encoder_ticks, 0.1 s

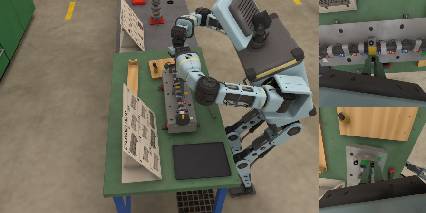R joints 112 55 -77 116 -88 100 127, 455 -261 171, 0 0 -100, -92 -40 0, 9. L joints 128 2 -96 87 -79 85 -113, 456 -68 170, 0 0 -100, -29 -96 0, 9. Torso joints 404. Base. Camera 618 1098 1229, -2 -69 -72, -100 7 -4
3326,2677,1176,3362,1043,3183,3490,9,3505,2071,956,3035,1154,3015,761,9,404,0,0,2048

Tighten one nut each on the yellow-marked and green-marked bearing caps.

3332,2679,1167,3363,1045,3178,3818,0,3500,2070,965,3034,1148,3022,525,0,405,0,0,2048
